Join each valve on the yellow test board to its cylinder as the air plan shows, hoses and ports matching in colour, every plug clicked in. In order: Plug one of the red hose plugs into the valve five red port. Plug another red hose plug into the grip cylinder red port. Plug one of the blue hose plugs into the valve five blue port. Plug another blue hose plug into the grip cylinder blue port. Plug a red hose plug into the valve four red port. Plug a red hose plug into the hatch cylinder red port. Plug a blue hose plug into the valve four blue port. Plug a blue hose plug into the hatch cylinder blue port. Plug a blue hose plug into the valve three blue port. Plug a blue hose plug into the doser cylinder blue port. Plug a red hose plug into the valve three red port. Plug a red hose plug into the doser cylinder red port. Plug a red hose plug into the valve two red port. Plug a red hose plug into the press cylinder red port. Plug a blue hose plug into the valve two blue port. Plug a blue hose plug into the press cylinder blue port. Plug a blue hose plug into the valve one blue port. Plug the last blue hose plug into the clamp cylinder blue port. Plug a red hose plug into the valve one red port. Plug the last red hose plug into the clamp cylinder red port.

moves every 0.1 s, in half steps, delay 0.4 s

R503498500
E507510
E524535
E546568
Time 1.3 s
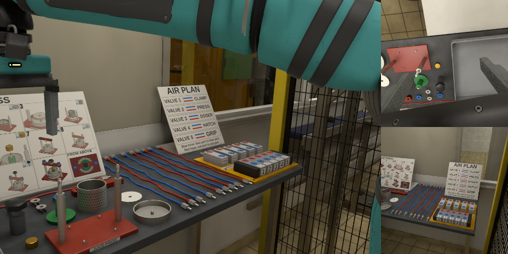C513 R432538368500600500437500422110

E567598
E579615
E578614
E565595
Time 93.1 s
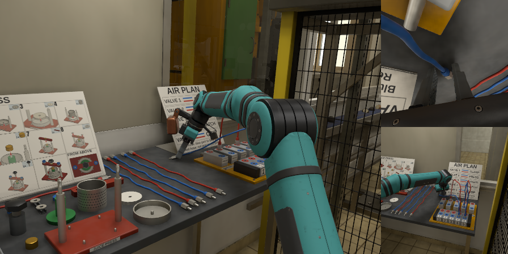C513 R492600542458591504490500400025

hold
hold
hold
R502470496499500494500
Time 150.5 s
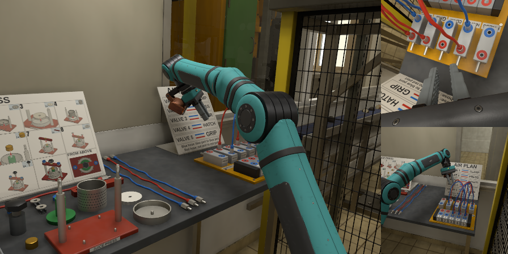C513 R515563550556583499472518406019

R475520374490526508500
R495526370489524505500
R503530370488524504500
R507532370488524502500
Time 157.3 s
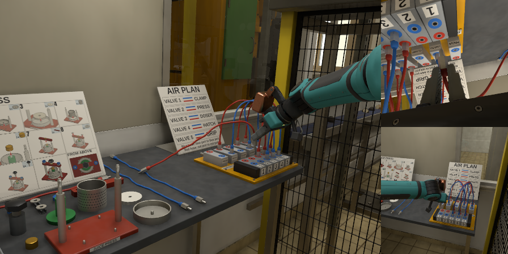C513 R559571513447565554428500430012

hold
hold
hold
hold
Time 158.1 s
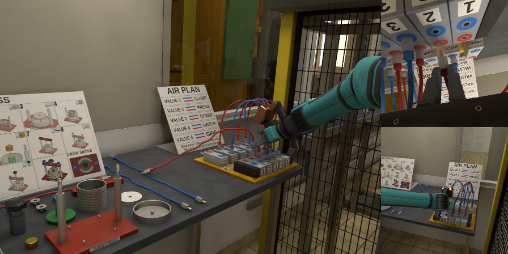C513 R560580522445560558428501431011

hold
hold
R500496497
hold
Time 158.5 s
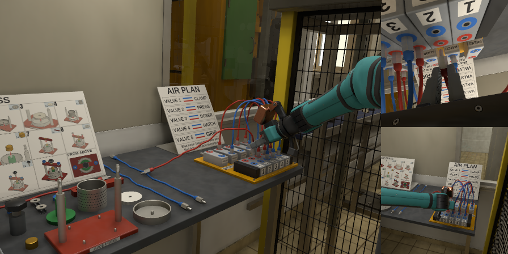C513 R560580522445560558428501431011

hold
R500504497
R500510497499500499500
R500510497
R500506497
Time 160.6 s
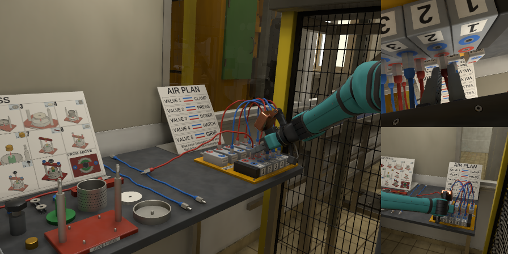C513 R560585521443556560428501430012

R499494499
R499492499
hold
hold
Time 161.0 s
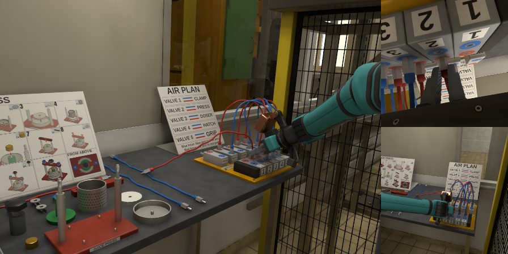C513 R560587521443556560428501430012

R501496496500500500500
hold
hold
R500496497
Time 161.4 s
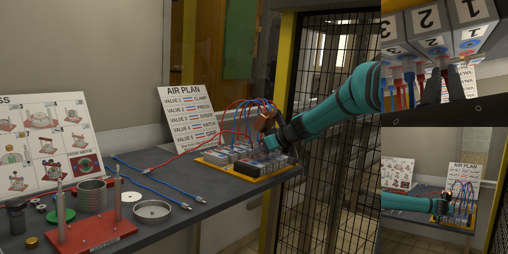C513 R559586522444558559428501430012

R500496497500500500510
R500496497500500500507
hold
hold
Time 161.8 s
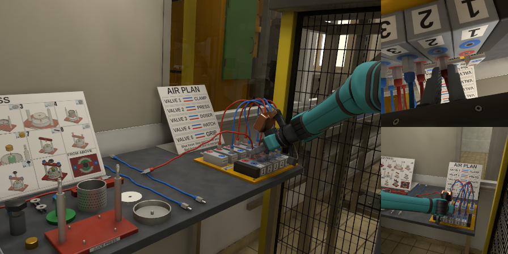C513 R560586521444558559428501430012

R501496496
R510482487501500501500
R518462473
R512442450501494499500
R493434429498486493500
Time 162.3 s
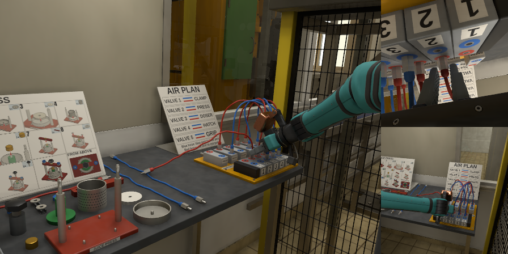C513 R559586521444558559428501430019

R467434417497478489500
R444440412496472487500
R424448415495470488500
R412456422494468487500
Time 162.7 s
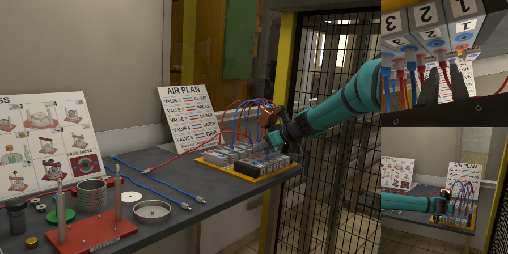C513 R561579516443558558430501429019

R398472441495466486500
R385486460494466487507
R377500479495466487500
R374506486494468488500
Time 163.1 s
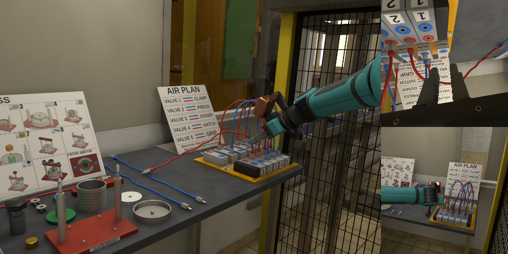C513 R551569500439564546443505418019

R374508488494468487500
R375510488495468487500
R377512490494468489500
R376516494495470489500
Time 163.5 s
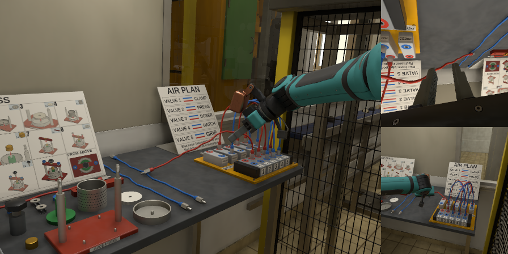C513 R530567493437572531462506408026

R380526503496470489500
R385538513496470488500
R390548521495468489500
R394552527495470488500
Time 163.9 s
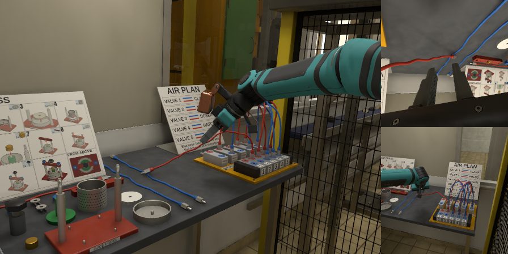C513 R507569492439578516481505402026

R406552525496474490500
R419550521496478492500
R443546512496484496500
R465542508498490498500
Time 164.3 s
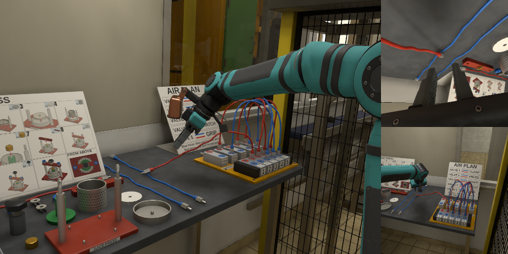C513 R486577494444583502501503400026

R484528502
R494512499500498500500
R500502498
hold
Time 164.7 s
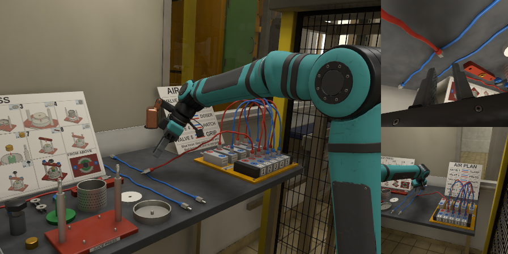C513 R472587499449586493514500401026

hold
R500518500500506498500
R501538504501514496500
R501548504501516494500
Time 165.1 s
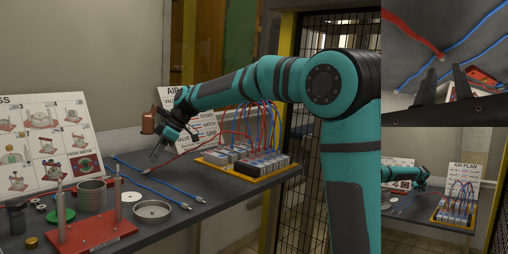C513 R470590499449586492516500401026

R501536504502512496500
R502520500502508498500
hold
R500498498
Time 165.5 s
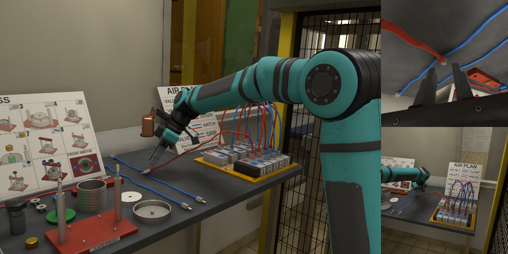C513 R471594500450587494511500401026

hold
R500498498500500498475
hold
hold
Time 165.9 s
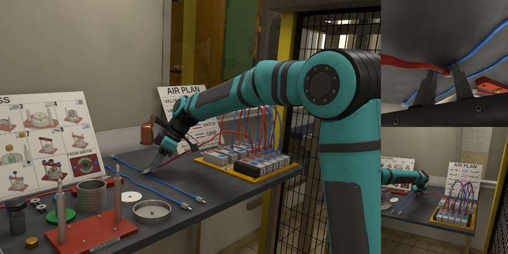C513 R471598500451587497506500400026

hold
hold
hold
R502474500500500496500
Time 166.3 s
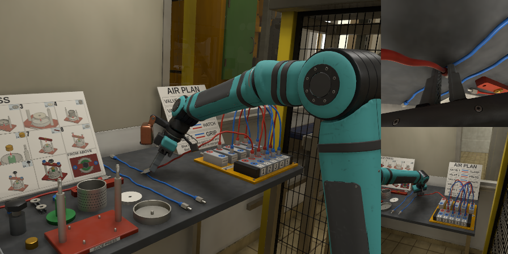C513 R471598500452588497506500400012

R508450506501502490500
R521436519501504478500
R536440534500506470500
R546448546500508462500
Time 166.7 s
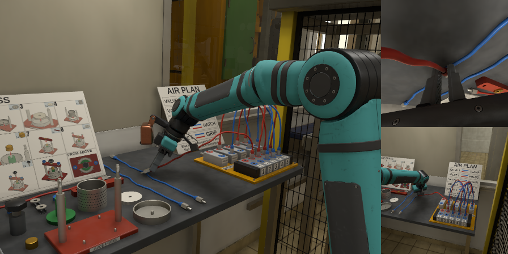C513 R471598500452588497506500400012

R552452554500508460500
R555456557501508458500
R555456557501510458500
R556458556502510458500
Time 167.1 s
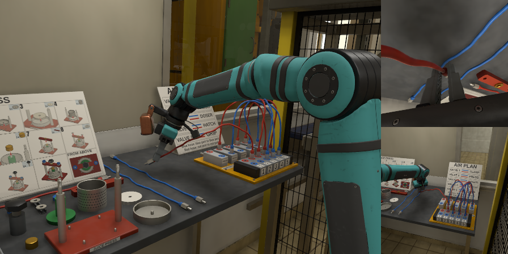C513 R475588505465594498503500400012

R555456557501510458500
R554458558501508456500
R553458558500508456500
R554460557501508456500
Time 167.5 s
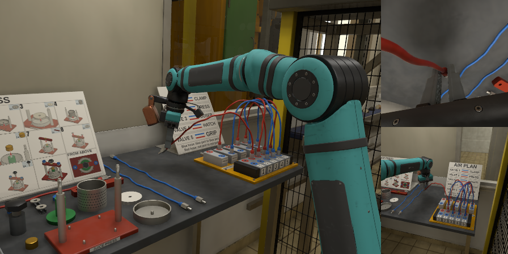C513 R485580516490600500497500400012

R556462554501510458500
R558474545502510458500
R562488534502508458500
R567506518501508456500
